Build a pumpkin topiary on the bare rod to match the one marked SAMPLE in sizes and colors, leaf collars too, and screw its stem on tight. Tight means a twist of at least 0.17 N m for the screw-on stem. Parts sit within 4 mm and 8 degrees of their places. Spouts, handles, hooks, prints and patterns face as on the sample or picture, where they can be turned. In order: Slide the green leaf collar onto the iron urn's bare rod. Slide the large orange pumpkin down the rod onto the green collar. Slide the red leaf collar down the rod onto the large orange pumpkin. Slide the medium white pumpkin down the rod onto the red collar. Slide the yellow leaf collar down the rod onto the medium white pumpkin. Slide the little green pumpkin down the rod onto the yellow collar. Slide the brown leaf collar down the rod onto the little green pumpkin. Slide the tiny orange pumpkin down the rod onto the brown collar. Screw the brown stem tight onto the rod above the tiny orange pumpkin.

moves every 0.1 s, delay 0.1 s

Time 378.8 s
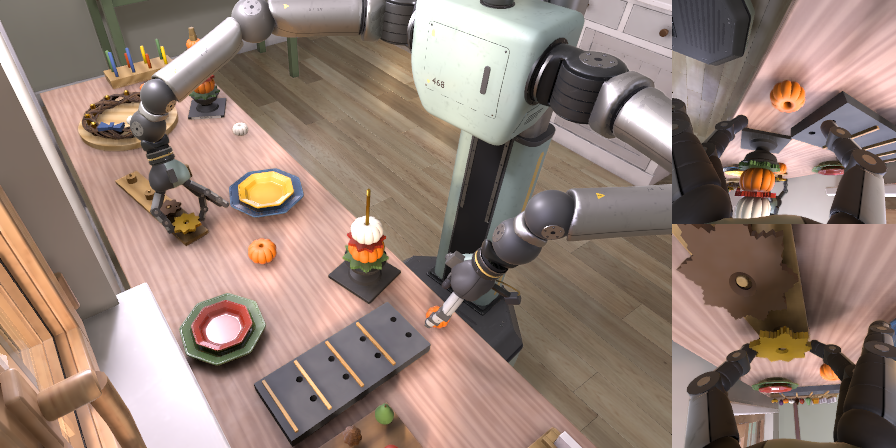C543 R408700467527587459584500554059t500458645i523594636m500535646r477596634e452607537 L549695400462591519455500411086t500553645i523397629m500450647r477398629e648612378

R512470498i500496503r500493505
R522465495i500493504r500494504
R534466490r500494504
R542468488i500497502r500495503
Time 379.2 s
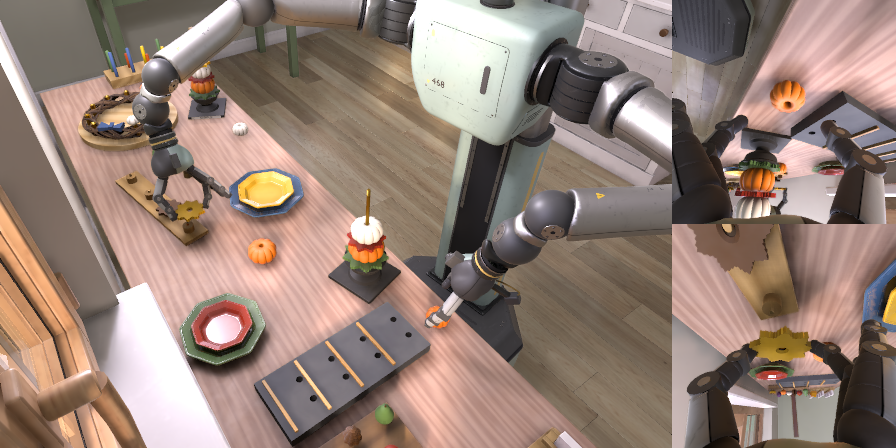C543 R414687465526587459584500554059t500458645i523587641m500535647r477589640e452600543 L549695400462591519455500411086t500553645i523397629m500450647r477398629e648612378

R544468488i500497501
R544468487
R544469487500499500500i500498501r500498501e504484509
R544468487i500497501
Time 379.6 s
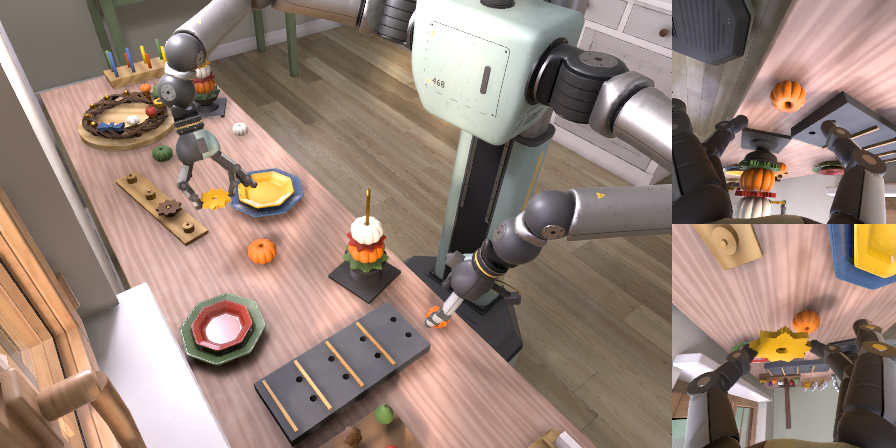C543 R433674458526587459584500554059t500458645i523582643m500535647r477584643e453594552 L549695400462591519455500411086t500553645i523397629m500450647r477398629e648612378

R544468487500500500500i500496502r500498501
R544468487
R544469488
R544469488
